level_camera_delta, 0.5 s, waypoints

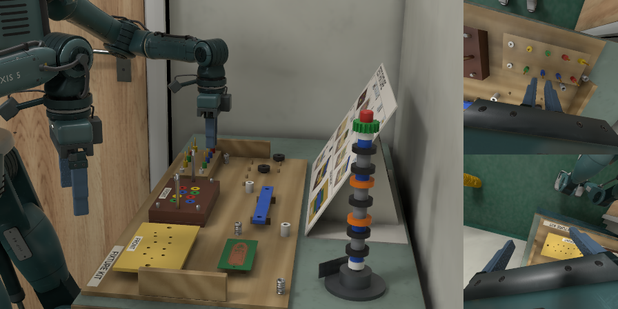R -236 380 969, -1 100 0, -37 -1 93, 110. L -44 472 1537, 0 100 0, 15 0 99, 16. Base. Camera 557, 0 31 95, 100 -1 0

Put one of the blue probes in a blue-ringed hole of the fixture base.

L490526504 B500500500
